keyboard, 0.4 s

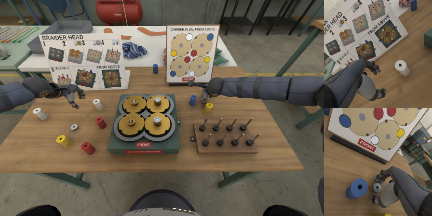R 235 557 499, 0 100 0, 31 0 95, 36, tips 15 21 124, 24 72 125, 6 72 125, -10 40 66, -21 39 59. L -418 510 444, 0 100 0, 4 0 -100, 50, tips 15 -14 124, 24 -79 126, 6 -79 125, -10 -40 66, -21 -39 59. Base. Head 0 52. Camera 571, 0 78 62, 100 0 0

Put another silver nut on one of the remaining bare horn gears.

R> f2 x9 thumb 1 4 0 index 0 -5 0 middle 0 -6 0 L> x1
